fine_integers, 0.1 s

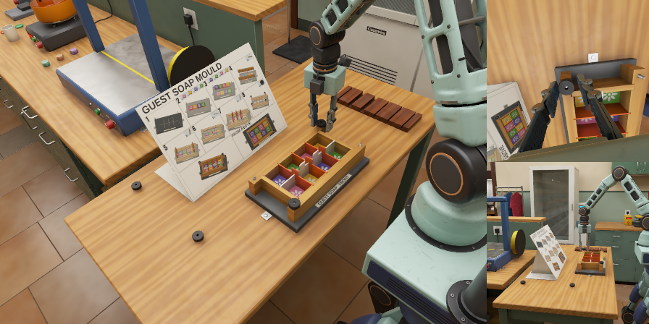R 456 -178 90, -1 0 -100, -99 -15 1, 38. Base. Camera -33 522 774, 56 -44 -70, -69 -72 -10
45578,-17831,8958,23750,-20405,-92,3771,0,0,0

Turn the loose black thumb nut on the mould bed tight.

45659,-17800,9040,28153,-13680,-48,3774,5,-9,-2
